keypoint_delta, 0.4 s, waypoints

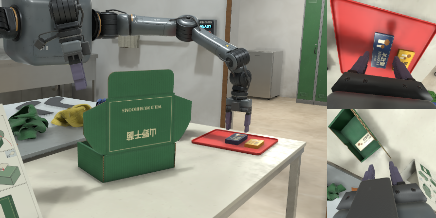R -230 169 1182, 21 98 3, 14 0 -99, 43. L 315 404 1680, 0 100 0, 87 0 -50, 68. Base. Camera 465, 1 19 98, 100 -3 0

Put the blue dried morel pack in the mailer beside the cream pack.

R500500500 L500539500500500500500500500 B500500500
